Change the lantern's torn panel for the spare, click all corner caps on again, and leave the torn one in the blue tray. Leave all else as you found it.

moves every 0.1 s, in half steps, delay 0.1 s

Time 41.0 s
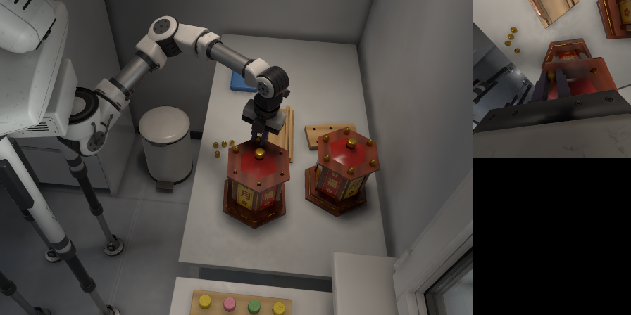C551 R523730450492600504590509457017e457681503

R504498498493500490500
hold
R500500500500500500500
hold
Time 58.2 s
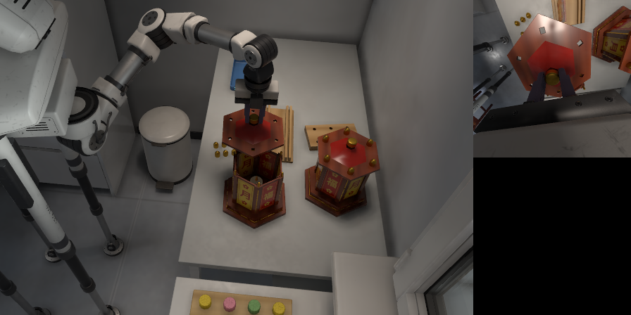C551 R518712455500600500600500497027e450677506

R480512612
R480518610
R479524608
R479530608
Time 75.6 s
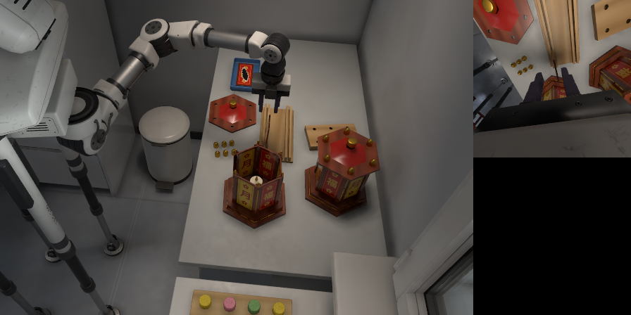C551 R532732482501600500600499491036e448690513

R503522488
R501516497
R500506500
hold
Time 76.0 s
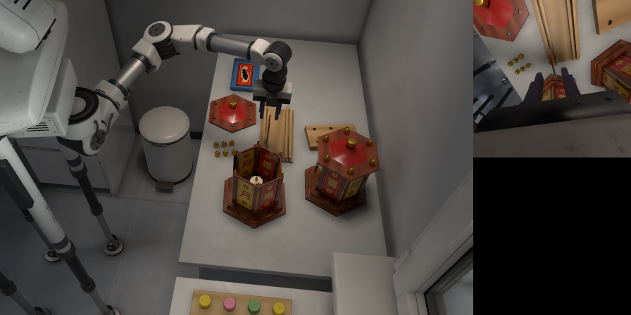C551 R533735480500600500599500489036e450691512

hold
hold
R498514501500498500500
R496528502500496500500
R496540502
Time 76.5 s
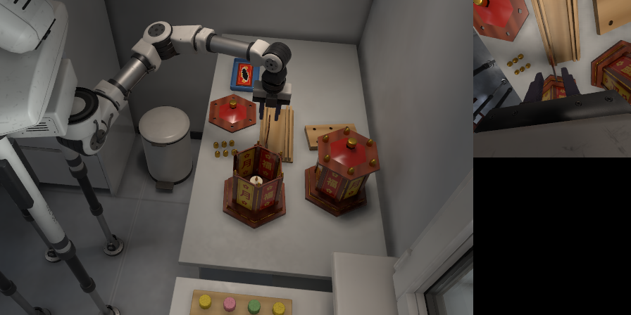C551 R533736480500600500599500490036e450692513

R497542499
R499534498
R500524500
R500512500
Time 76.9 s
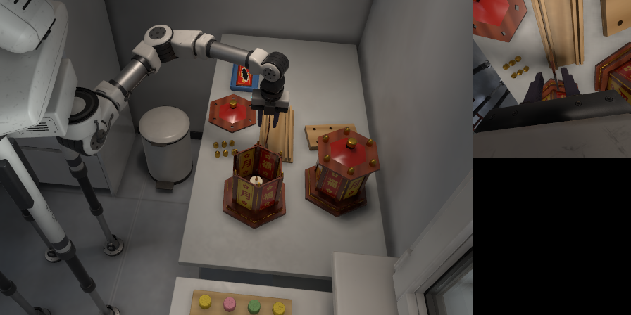C551 R532745480500600500600500491036e449695514

hold
hold
R500500500500500500464
R500500500
hold
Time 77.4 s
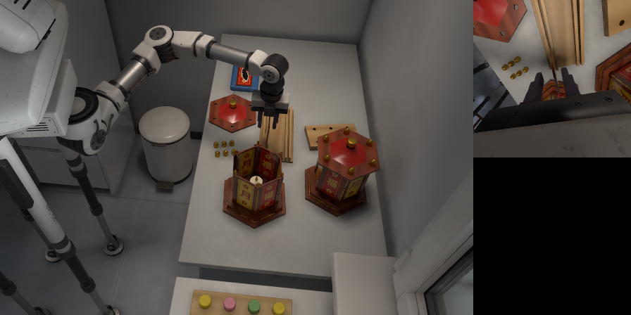C551 R532746480500600500600500491036e449696514

hold
hold
hold
hold
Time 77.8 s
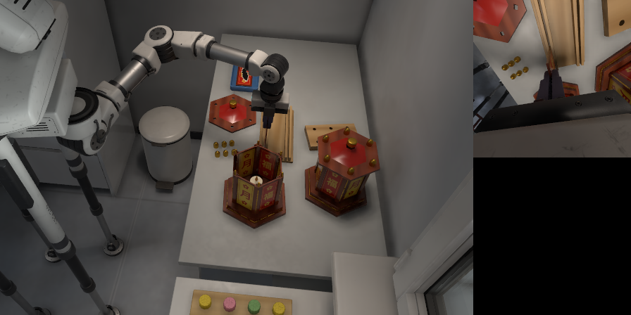C551 R532746480500600500600500491003e449696514

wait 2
R500490500
R500478500
R500460500
R500444500
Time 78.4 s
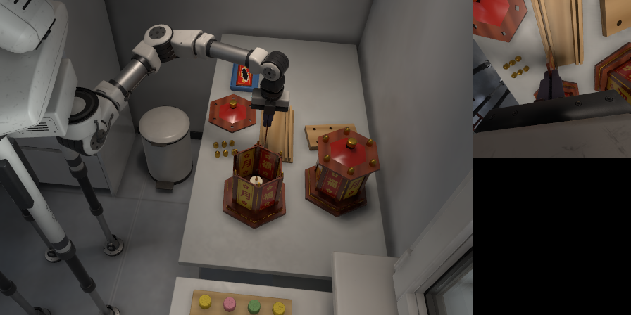C551 R532743480500600500600500491003e449695514

R499424498
R497410495500498500500
R492404488
R489402481500498500500
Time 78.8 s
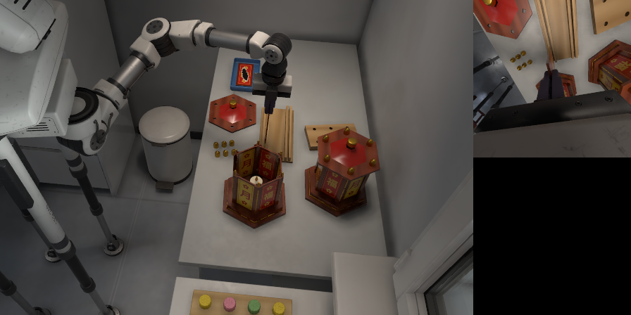C551 R532726479500600500600500492003e449688511

R483404470500496500500
R477408458
R471418445
R466430434500498500500
